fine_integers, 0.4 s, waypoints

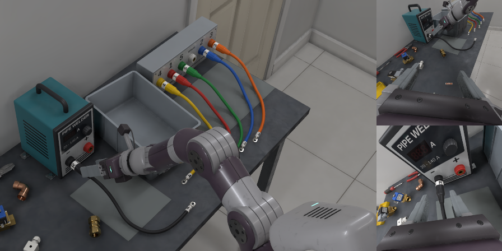R 631 -219 92, 76 27 -59, 4 -93 -37, 52. L 393 77 183, 55 -67 -50, -84 -45 -31, 94. Camera -108 443 1343, 38 -56 -73, -76 -64 9
63086,-21944,9248,-25165,1785,-11652,5227,39295,7725,18261,20342,-14796,14083,9400

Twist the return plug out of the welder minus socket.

66872,-20808,5953,-24535,2270,-11409,4027,39427,7678,18243,20334,-14801,14080,9400
